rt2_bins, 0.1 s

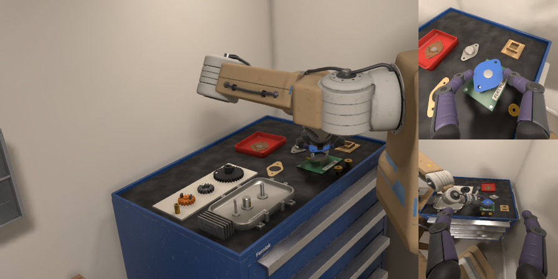R 313 57 325, 57 65 -50, 75 -66 0, 126, tips 0 -74 146, 0 74 147. L 474 250 58, 78 -12 -62, -15 -99 0, 54, tips 0 35 146, 0 -35 147. Base. Camera -776 462 634, 92 6 -39, 3 -99 -10

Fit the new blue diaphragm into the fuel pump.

0 128 128 128 128 128 128 0 128 128 128 128 128 128 128 128 127 128 126 129 175 128 128 128 128 128 128 128 128 128
